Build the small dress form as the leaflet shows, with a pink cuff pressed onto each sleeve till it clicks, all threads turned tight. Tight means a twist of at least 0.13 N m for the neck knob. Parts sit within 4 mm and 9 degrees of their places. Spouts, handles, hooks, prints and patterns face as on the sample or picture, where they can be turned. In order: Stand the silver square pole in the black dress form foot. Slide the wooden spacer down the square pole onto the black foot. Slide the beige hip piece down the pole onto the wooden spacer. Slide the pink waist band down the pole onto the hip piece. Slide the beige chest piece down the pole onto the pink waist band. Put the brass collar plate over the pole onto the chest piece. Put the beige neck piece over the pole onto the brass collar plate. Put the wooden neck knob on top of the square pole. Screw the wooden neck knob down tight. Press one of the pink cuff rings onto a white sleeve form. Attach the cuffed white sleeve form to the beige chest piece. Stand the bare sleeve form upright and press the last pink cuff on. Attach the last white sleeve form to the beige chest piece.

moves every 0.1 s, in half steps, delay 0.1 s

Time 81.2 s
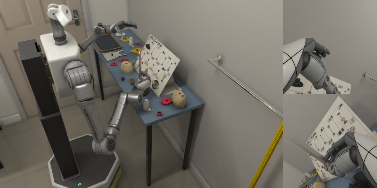C540 R495735590467503594594496533006t517541633i526564635m507564635r489547560e445758461 L477682647571516432433543440104t509510633i525388635m506387635r489387631e359742672

R499524498t502521491
R499516498t502521491m499489495
Rt502521491
Rt502521491
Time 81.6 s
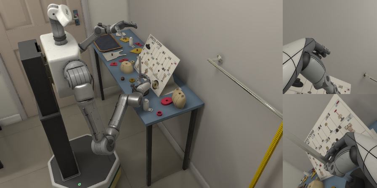C540 R495739590467503594594496533006t517541633i526564635m507564635r489547560e444759461 L477682647571516432433543440104t509510633i525388635m506387635r489387631e359742672

Rt502521491
Rt501519492i498490496m499490495
Rt501509497i499496499m500495498
Rt500499500i501500500m501500500
Ri500501500m500501500
hold
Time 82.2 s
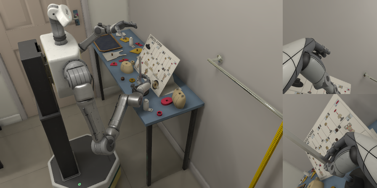C540 R495739590467503594594496533008t517540633i526565635m507564635r489547560e444759461 L477682647571516432433543440104t509510633i525388635m506387635r489387631e359742672

Rt500500499i500501500m500501500
Rt500499500i500502500m500502500
Rt499494500i500505500m500506500r500499502
Rt499493501m500505500r500498505
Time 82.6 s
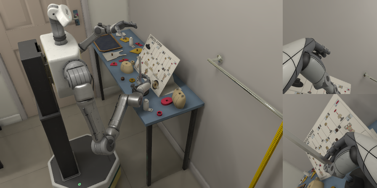C540 R495739590467503594594496533011t517539633i526567635m507566635r489547560e444759461 L477682647571516432433543440104t509510633i525388635m506387635r489387631e359742672

Rt499494501i500502500m500503500r500499506
Rr500499506
R499494494t499495500i500503500m500503500r500499505
R501488490t499493500i500507500m500506500r500498504
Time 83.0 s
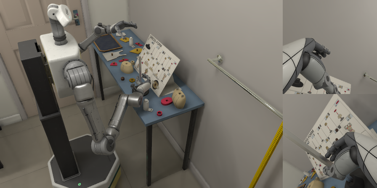C540 R495739590467503594594496533022t515532634i526571635m507571635r489545567e444759461 L477682647571516432433543440104t509510633i525388635m506387635r489387631e359742672

R505480481i500506500
R507472473t499496500
R505472474r500500501
R505478481
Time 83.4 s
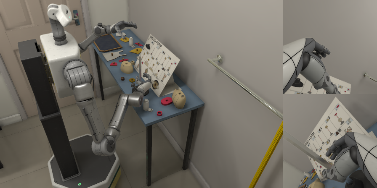C540 R496736587467503594594496533035t514525634i526577635m507577635r489543571e445757458 L477682647571516432433543440104t509510633i525388635m506387635r489387631e359742672

R503486489
hold
hold
hold
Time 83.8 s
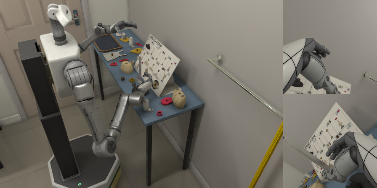C540 R497733584467503594594496533036t514524634i526577635m507577635r489543571e446755455 L477682647571516432433543440104t509510633i525388635m506387635r489387631e359742672

hold
hold
L499496498493502500500
L497492499484504500500e501498502
L497486499475506501500e499494505
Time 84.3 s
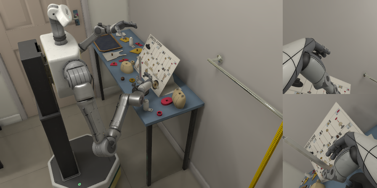C540 R497733584467503594594496533036t514524634i526577635m507577635r489543571e446755455 L477682647571515431432542439104t509510633i525388635m506387635r489387631e359742672

L498484501464506503500e499494505
L499480505454510504500e499496503
L499478510444512503500e498496504
L500476516435512504500e497494507
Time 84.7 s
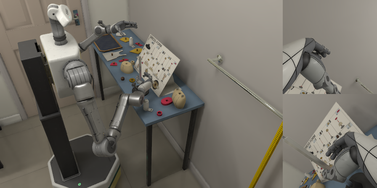C540 R497733584467503594594496533036t514524634i526577635m507577635r489543571e446755455 L477678647567498426428524434104t509510633i525388635m506387635r489387631e358741673

L500476523427514506500e497494507
L502474531418516507500e497492507
L504480542409518508500e494492506
L506484552403518509500e495490508
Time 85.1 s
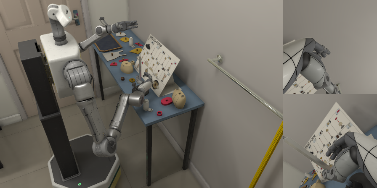C540 R497733585467503594594496533036t514524634i526577635m507577635r489543571e446755455 L477671654559455433421482442104t509510633i525388635m506387635r489387631e357739675

L510494564397520510500e495490508
L512502572390520510500e494488510
L515516580384518509500
L516528586381516508500
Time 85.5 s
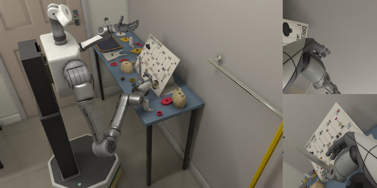C540 R497733585467503594594496533036t514524634i526577635m507577635r489543571e446755455 L479669668556424467417449478104t509510633i525388635m506387635r489387631e356737676

L515542591380514506500
L514556594378512505500
L514570590375510502500e493484511
L512582586376506499500e491484512
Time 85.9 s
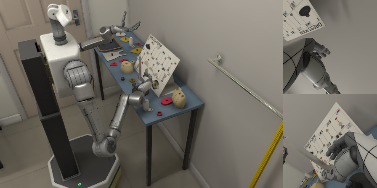C540 R497733585467503594594496533036t514524634i526577635m507577635r489543571e446755455 L482677690558425532420452535104t509510633i525388635m506387635r489387631e354735678

L506590580379502495500e491482512
L500594574382498493500e489480513
L495596566387494490500e491482512
L493598558391490488500e491482512
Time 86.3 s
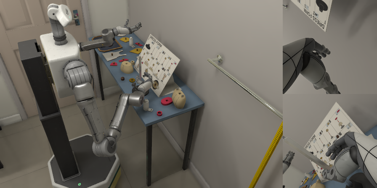C540 R497733585467503594594496533036t514524634i526577635m507577635r489543571e446755455 L484698710557474578420501560104t509510633i525388635m506387635r489387631e352732679

L489596551396484485500e493484511
L483590545405480485500e494484510
L481584539412478485500e494486510
L479576536421476484500e496486509
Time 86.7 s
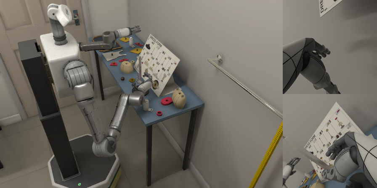C540 R497733585467503594594496533036t514524634i526577635m507577635r489543571e446755455 L481721722550531581418548532104t509510633i525388635m506387635r489387631e350730681

L478568529430476484500e495488508
L478560525440476485500e497488507
L480552521450476486500e500490507
L482542517458478488500e501492506
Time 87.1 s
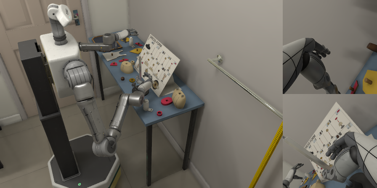C540 R497733585467503594594496533036t514524634i526577635m507577635r489543571e446755455 L476740729543566561425564483104t509510633i525388635m506387635r489387631e348727682

L483534515466480490500e500494504
L486524508474486492500e500494504
L489516504484490496500e502496503
L494506501492494498500e504498502
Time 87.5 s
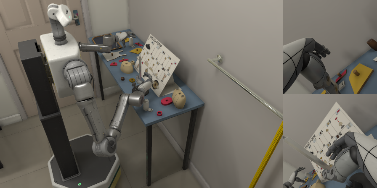C540 R497733585467503594594496533036t514524634i526577635m507577635r489543571e446755455 L473747731541576551433563461104t509510633i525388635m506387635r489387631e348726683

L497500499
hold
hold
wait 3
L498494497
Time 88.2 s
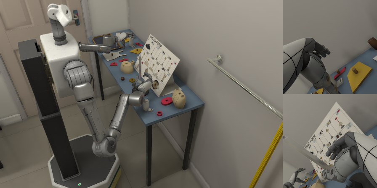C540 R497733585467503594594496533036t514524634i526577635m507577635r489543571e446755455 L472749732540577549435562456104t509510633i525388635m506387635r489387631e348726683

hold
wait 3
Lr499511501
Lr499545493
Li501500500r500563468
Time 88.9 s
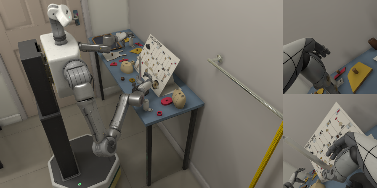C540 R497733585467503594594496533036t514524634i526577635m507577635r489543571e446755455 L472748732540577549435562456104t509510633i525388635m506387635r488390632e348726683

Lr501552444
Lr502522451
hold
Lr500499492
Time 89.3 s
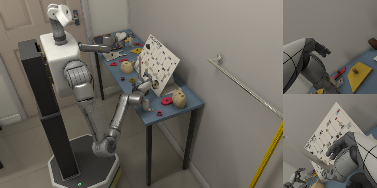C540 R497733585467503594594496533036t514524634i526577635m507577635r489543571e446755455 L472748732540577549435562456104t509510633i526388635m506387635r489457579e348726683

Lt500498501i500501500r500500498
R501500490 L502496496497498499500t501494501i500504501m500504500
R507498480 L507496496495498499500t501491501i500507501m500507500
R516498460 L516496495487496498500t502490500i500510500m500510500
